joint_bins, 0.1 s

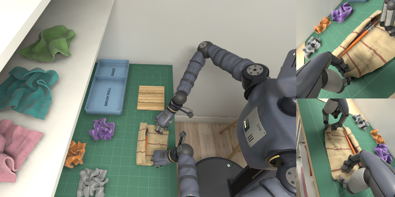R joints 69 61 -103 118 38 -33 40, 450 -170 795, 4 3 -100, 74 67 5, 19, tips 15 32 123, 24 67 125, 6 66 125, -10 40 65, -21 39 58. L joints 69 26 -102 112 27 -75 89, 467 18 796, -1 0 -100, -98 18 1, 3, tips 15 -40 122, 23 -58 124, 6 -58 123, -10 -41 57, -21 -41 52. Torso joints 678. Base. Camera 513 447 1840, 3 -63 -78, -100 -4 0

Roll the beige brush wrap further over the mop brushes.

128 128 128 128 128 128 128 74 128 128 128 128 128 128 128 128 128 128 128 128 128 128 128 128 128 128 128 128 128 128 13 128 129 128 128 128 128 128 127 129 128 128 128 128 128 128 128 128 128 128
